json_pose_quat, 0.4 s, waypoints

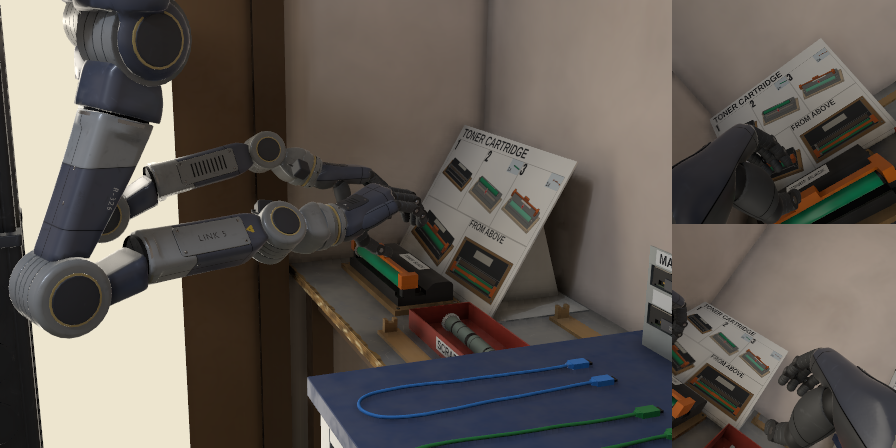R 471 -56 186, 71 30 -64, 63 15 76, 45, tips 15 17 125, 21 77 125, 4 77 125, -13 77 122, -28 79 109. L 537 210 138, 47 -9 -88, -88 1 -47, 30, tips 15 -24 124, 21 -69 126, 4 -69 126, -13 -70 121, -28 -71 109. Base. Camera -38 -1297 557, 30 92 -26, 95 -32 -1
{"right": {"position": [0.471, -0.056, 0.186], "rotation": [0.214, 0.542, 0.726, 0.366], "gripper": 0.045, "thumb": [0.015, 0.017, 0.125], "index": [0.021, 0.077, 0.125], "middle": [0.004, 0.077, 0.125], "ring": [-0.013, 0.077, 0.122], "little": [-0.028, 0.079, 0.109]}, "left": {"position": [0.537, 0.210, 0.138], "rotation": [0.141, -0.676, 0.695, -0.201], "gripper": 0.030, "thumb": [0.015, -0.024, 0.124], "index": [0.021, -0.069, 0.126], "middle": [0.004, -0.069, 0.126], "ring": [-0.013, -0.070, 0.121], "little": [-0.028, -0.071, 0.109]}, "base": [0.000, 0.000, 0.000]}

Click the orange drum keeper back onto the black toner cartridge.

{"right": {"position": [0.470, -0.056, 0.186], "index": [0.021, 0.076, 0.125], "middle": [0.004, 0.076, 0.125]}, "left": {"position": [0.478, 0.215, 0.185], "rotation": [0.225, -0.646, 0.672, -0.283], "gripper": 0.049, "thumb": [0.015, -0.015, 0.125], "index": [0.021, -0.078, 0.126], "middle": [0.004, -0.079, 0.126], "ring": [-0.013, -0.079, 0.122], "little": [-0.027, -0.080, 0.109]}}
